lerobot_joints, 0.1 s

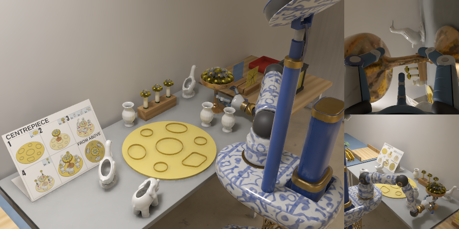R joints 66 71 8 94 116 82 55, 537 -393 101, 100 -1 10, 8 70 -71, 82, tips 0 -49 146, 42 24 147, -42 24 147. Torso joints 540. Base. Camera -475 1195 1130, 56 -64 -53, -75 -66 1
{"j1.pos": 65.9, "j2.pos": 70.7, "j3.pos": 7.7, "j4.pos": 94.2, "j5.pos": 116.2, "j6.pos": 82.3, "j7.pos": 55.1, "grip.pos": 58, "thumb_x.pos": 0.0, "thumb_y.pos": -49.4, "thumb_z.pos": 146.3, "index_x.pos": 42.2, "index_y.pos": 24.3, "index_z.pos": 146.8, "middle_x.pos": -42.2, "middle_y.pos": 24.3, "middle_z.pos": 146.8, "t1.pos": 539.7, "forward.pos": 0.0, "left.pos": 0.0, "turn_left.pos": 0.0}

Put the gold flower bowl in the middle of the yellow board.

{"j1.pos": 62.8, "j2.pos": 71.7, "j3.pos": 9.0, "j4.pos": 90.1, "j5.pos": 119.2, "j6.pos": 79.0, "j7.pos": 56.4, "grip.pos": 58, "thumb_x.pos": 0.0, "thumb_y.pos": -49.0, "thumb_z.pos": 146.0, "index_x.pos": 42.5, "index_y.pos": 24.4, "index_z.pos": 146.8, "middle_x.pos": -42.5, "middle_y.pos": 24.4, "middle_z.pos": 146.9, "t1.pos": 539.9, "forward.pos": 0.0, "left.pos": -0.1, "turn_left.pos": 0.0}
